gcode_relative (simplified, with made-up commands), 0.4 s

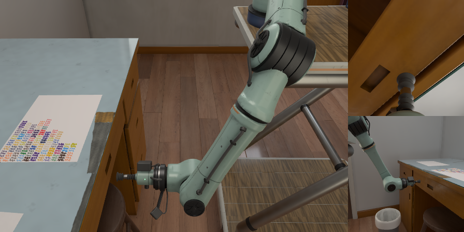R 726 365 711, 100 -1 0, 0 82 58, 40. Camera 561 835 1280, 2 -79 -61, -100 -2 -1

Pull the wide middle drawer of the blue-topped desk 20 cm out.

G91 G1 X34.4 Y-1.3 Z0.4 A0.0 B0.0 C0.0 S0.0
